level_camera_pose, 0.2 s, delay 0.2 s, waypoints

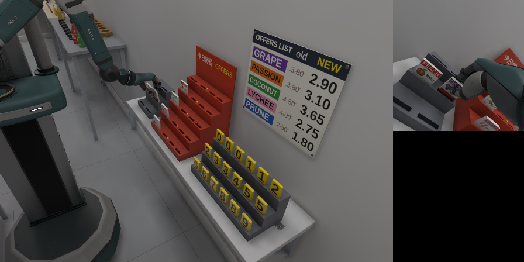R -183 569 1073, 36 91 22, 77 -42 47, 4, tips 15 36 124, 24 55 125, 6 56 125. Base. Camera 688, 1 60 80, 100 -2 0
R454642518536591522577458547004t500500500i500500500m500500500 B500500500

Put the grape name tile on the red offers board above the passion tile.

R454630516536591522578458547000t501510497i498495498m499497499
